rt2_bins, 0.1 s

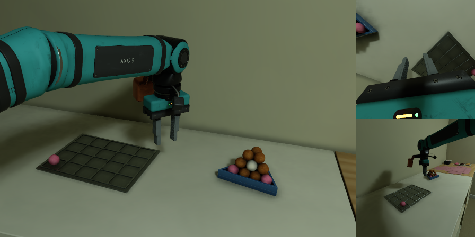R 841 33 116, 0 0 -100, -92 40 0, 39. Camera 166 -444 558, 76 50 -42, 56 -82 5

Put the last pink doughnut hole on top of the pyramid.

0 118 145 127 128 128 128 164
